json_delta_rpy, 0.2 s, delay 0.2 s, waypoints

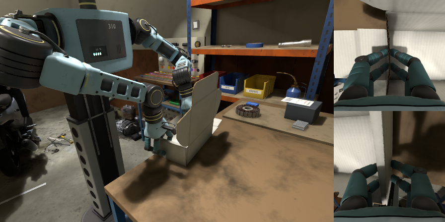R 388 -40 880, -1 16 -99, 3 -99 -16, 3, tips 18 -11 127, 19 8 126, -19 8 126, -19 -11 128. L 410 187 889, 30 1 -95, 5 -100 0, 0, tips 18 6 131, 19 -7 129, -19 -7 129, -19 7 129. Base. Camera 742 -449 1257, -56 73 -39, 80 59 -6

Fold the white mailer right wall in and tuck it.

{"right": {"position": {"x": 10.2, "y": -9.0, "z": 0.5}, "rotation": {"roll": 0.2, "pitch": -0.3, "yaw": 4.4}, "grip": 0.00, "thumb": {"thumb_x": 0.0, "thumb_y": 16.5, "thumb_z": -9.5}, "index": {"index_x": 0.0, "index_y": -25.0, "index_z": -16.0}, "middle": {"middle_x": 0.0, "middle_y": -25.1, "middle_z": -16.0}, "ring": {"ring_x": 0.0, "ring_y": 33.0, "ring_z": -26.0}}, "left": {"position": {"x": -6.2, "y": -8.2, "z": -0.5}, "rotation": {"roll": -0.1, "pitch": 0.1, "yaw": 4.0}, "thumb": {"thumb_x": -0.1, "thumb_y": -9.9, "thumb_z": -4.3}, "index": {"index_x": 0.0, "index_y": 14.6, "index_z": -7.5}, "middle": {"middle_x": 0.0, "middle_y": 17.7, "middle_z": -10.0}, "ring": {"ring_x": 0.0, "ring_y": -17.5, "ring_z": -9.8}}, "base": {"forward": 0.0, "left": 0.1, "turn_left": 0.1}}
